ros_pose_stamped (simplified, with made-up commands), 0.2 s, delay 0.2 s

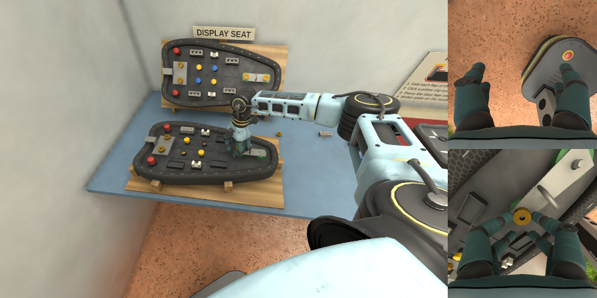R 500 -299 903, -1 8 -100, -99 -15 0, 26, tips 19 -21 131, 19 21 131, -19 18 131, -19 -18 131. L 64 318 485, 0 0 -100, 48 -88 0, 112, tips 19 66 131, 19 -66 131, -19 -66 131, -19 66 131. Base. Head -29 50. Camera 120 -37 1453, 56 -31 -77, -48 -88 0
right_pose: {position: {x: 0.4998, y: -0.2988, z: 0.9033}, orientation: {x: -0.757, y: 0.652, z: 0.033, w: 0.028}}
right_gripper: {position: 0.0256}
right_thumb: {thumb_x: 0.0186, thumb_y: -0.0210, thumb_z: 0.1308}
right_index: {index_x: 0.0186, index_y: 0.0208, index_z: 0.1309}
right_middle: {middle_x: -0.0186, middle_y: 0.0182, middle_z: 0.1315}
right_ring: {ring_x: -0.0186, ring_y: -0.0182, ring_z: 0.1314}
left_pose: {position: {x: 0.0636, y: 0.3182, z: 0.4850}, orientation: {x: -0.969, y: -0.247, z: 0.001, w: 0.000}}
left_gripper: {position: 0.1117}
left_thumb: {thumb_x: 0.0186, thumb_y: 0.0661, thumb_z: 0.1310}
left_index: {index_x: 0.0186, index_y: -0.0661, index_z: 0.1311}
left_middle: {middle_x: -0.0186, middle_y: -0.0661, middle_z: 0.1311}
left_ring: {ring_x: -0.0186, ring_y: 0.0661, ring_z: 0.1310}
base: {forward: 0.0000, left: 0.0000, turn_left: 0.000}
head: {pan: -0.501, tilt: 0.872}

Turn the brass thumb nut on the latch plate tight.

right_pose: {position: {x: 0.5143, y: -0.3026, z: 0.9029}, orientation: {x: -0.413, y: 0.910, z: 0.019, w: 0.037}}
right_gripper: {position: 0.0054}
right_thumb: {thumb_x: 0.0186, thumb_y: 0.0036, thumb_z: 0.1195}
right_index: {index_x: 0.0186, index_y: -0.0151, index_z: 0.1116}
right_middle: {middle_x: -0.0186, middle_y: -0.0157, middle_z: 0.1126}
right_ring: {ring_x: -0.0186, ring_y: 0.0148, ring_z: 0.1125}
left_pose: {position: {x: 0.0636, y: 0.3183, z: 0.4849}, orientation: {x: -0.969, y: -0.247, z: 0.000, w: 0.000}}
base: {forward: 0.0001, left: 0.0000, turn_left: 0.000}
